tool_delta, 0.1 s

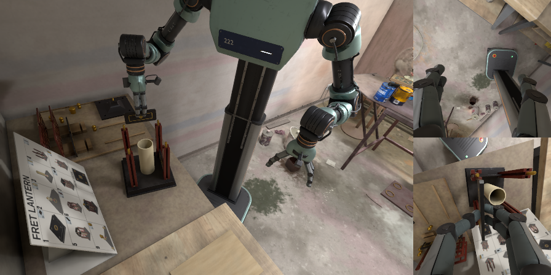R -191 536 706, 4 99 -16, 37 -17 -92, 1, tips 0 -10 145, 12 9 146, -12 8 147. L 364 614 532, 0 100 0, -89 0 46, 126, tips 0 75 145, 12 -74 147, -12 -74 147. Base. Camera 1669, 7 67 74, 99 -11 0

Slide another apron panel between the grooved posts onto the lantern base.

R499500505501500499499t500509496i500494498m500492497 L500500500 B500500500
